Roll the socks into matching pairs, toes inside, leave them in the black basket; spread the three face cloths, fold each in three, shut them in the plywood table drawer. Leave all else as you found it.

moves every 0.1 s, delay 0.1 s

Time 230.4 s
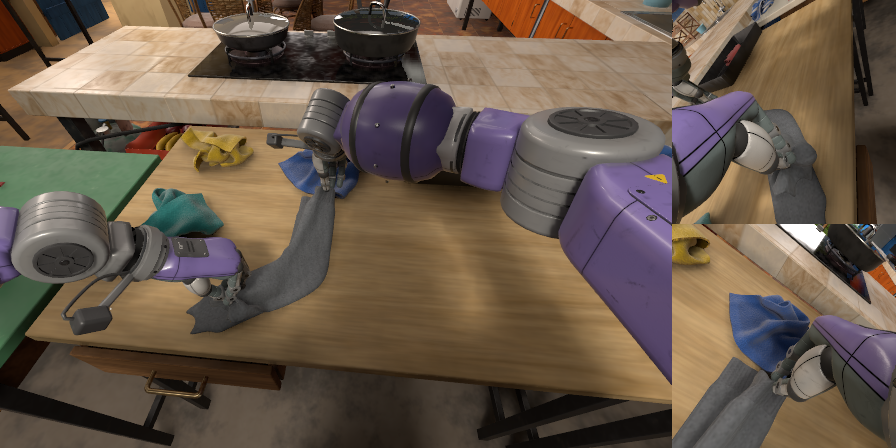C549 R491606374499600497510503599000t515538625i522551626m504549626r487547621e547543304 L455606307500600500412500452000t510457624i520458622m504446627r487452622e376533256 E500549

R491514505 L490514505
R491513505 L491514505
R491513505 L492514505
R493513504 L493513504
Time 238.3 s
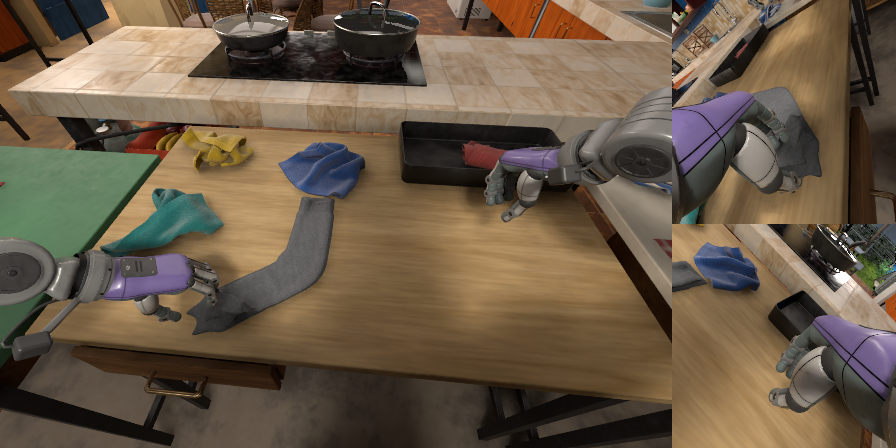C549 R566588339500600500480500598022t515528624i521565625m504565625r487566622e617531256 L438614306508600504412509453042t515481624i522424626m504424625r487424622e372535243 E500549

L502512501
L501512500499500501500
L500510500499500501500
L500508500
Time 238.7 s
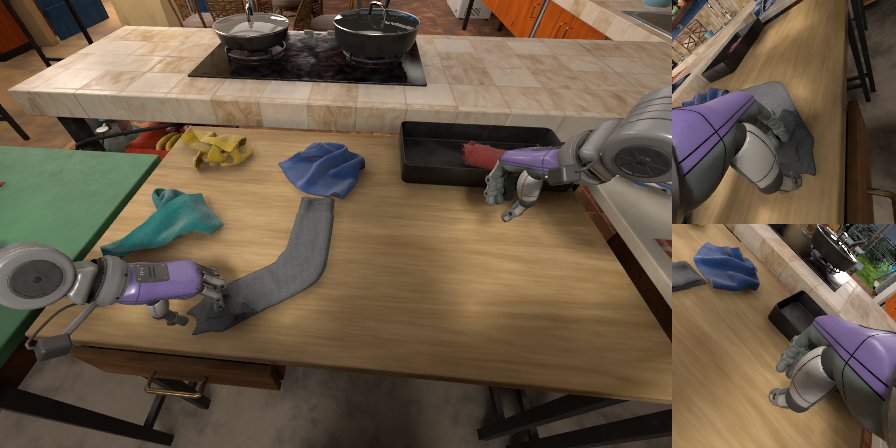C549 R566588339500600500480500598022t515528624i521565625m504565625r487566622e617531256 L439619307506600503412506453043t515482624i522424626m504424625r487424622e373536247 E500549

L500505500
hold
hold
hold
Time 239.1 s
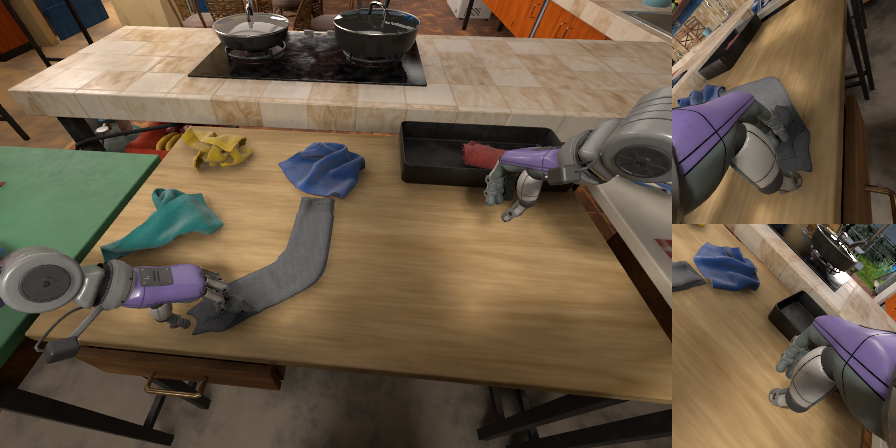C549 R566588339500600500480500598022t515528624i521565625m504565625r487566622e617531256 L439621307505600502412506453043t515482624i522424626m504424625r487424622e373537248 E500549

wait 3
L500501500
L500502500
L500503500
L500503500
L500503500
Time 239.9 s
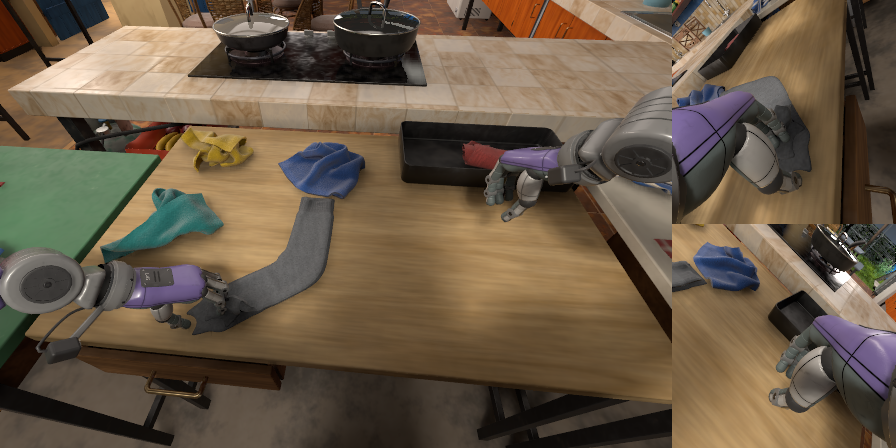C549 R566588339500600500480500598022t515528624i521565625m504565625r487566622e617531256 L439622307505600502412506453043t515482624i522424626m504424625r487424622e373537248 E500549

L500503500
Li499500499m501501500
hold
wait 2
Lt500495500i500504500m500505500r500506500
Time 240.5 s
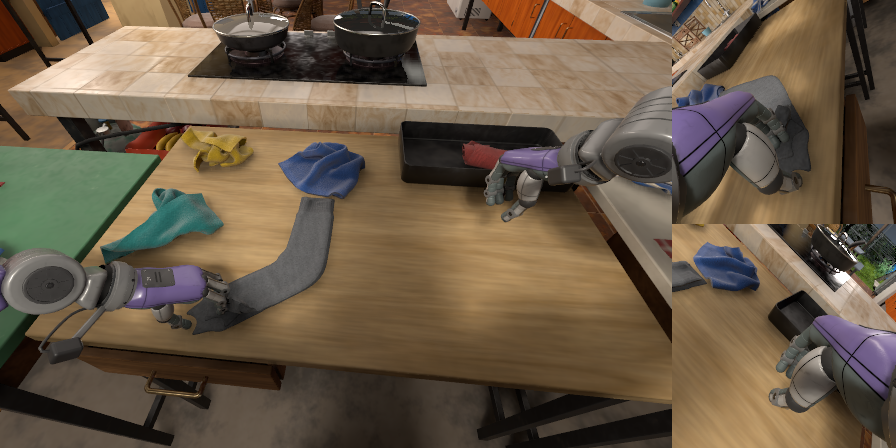C549 R566588339500600500480500598022t515528624i521565625m504565625r487566622e617531256 L439622307505600502412506453043t515482624i521424625m504424625r487424622e373537248 E500549

L500502500
L501502500r500506500
Lt500495500i500504501m500504501r500506500
L501502501t500495500m500504501r500506500
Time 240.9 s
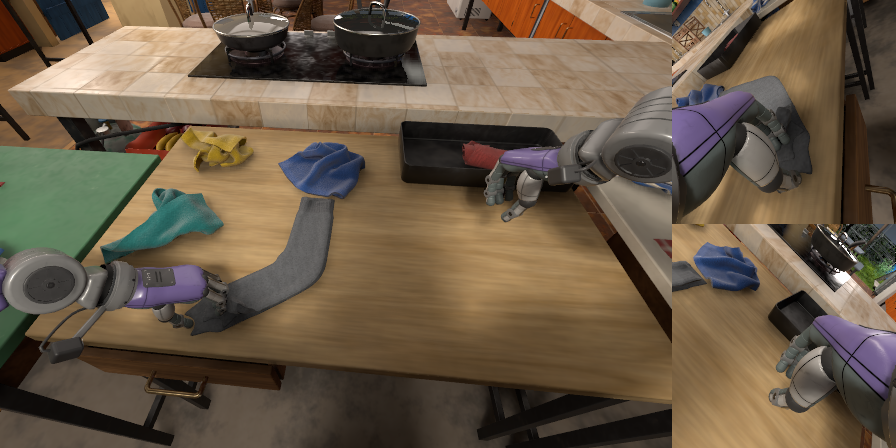C549 R566588339500600500480500598022t515528624i521565625m504565625r487566622e617531256 L439622307505600502412505453036t515479625i521428625m504429625r487431622e374537248 E500549

L501502501t500495500i500504500m500505500r500506500
L501503500t500495500i500506500m500506500r500506500
Lt500495500i500506500m500506500r500506500
L500502500t500495500i500506500m500505500r500506500
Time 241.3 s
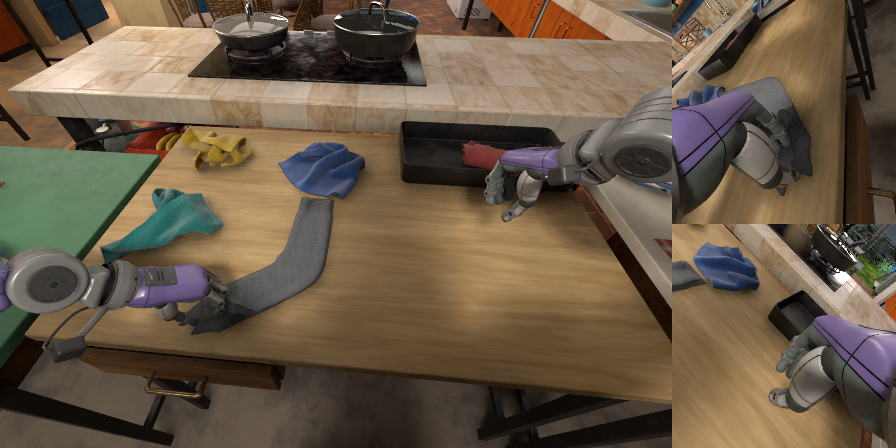C549 R566588339500600500480500598022t515528624i521565625m504565625r487566622e617531256 L440622307505600503412506453025t515473625i521433626m504434625r487438622e374537249 E500549

L500502500t500495500i500507500m500505500r500506500
L500503500t500495500i500506500m500505500r500506500
L500503500t500495500i500507500m500505500r500506499
L500503500t500494500i500508500m500505500r500506499
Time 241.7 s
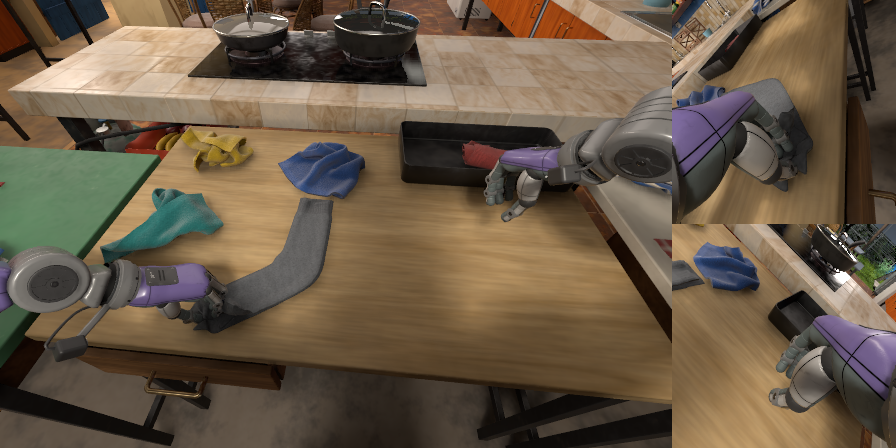C549 R566588339500600500480500598022t515528624i521565625m504565625r487566622e617531256 L440622308505600503412506453011t515467625i521441626m504441626r487447622e374537249 E500549

L500503500t500494500i500508499m500505500r500506500
L500503500t500494500i500509499m500506500
Lt500493500i500509498m500506500
Lt500491499m500506499
